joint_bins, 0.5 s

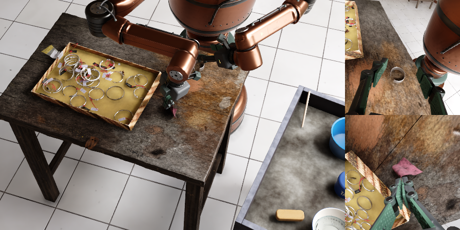R joints 49 83 -38 110 96 -106 118, 489 -473 79, -25 -6 -97, 95 19 -26, 1. L joints 94 3 -66 63 136 -96 92, 369 -241 127, -81 -13 -57, -16 99 0, 72. Torso joints 326. Camera 1446 -956 1459, -53 28 -80, 46 89 0

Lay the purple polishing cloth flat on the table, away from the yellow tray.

184 94 52 39 123 129 82 1 128 128 128 128 128 128 128 134 128
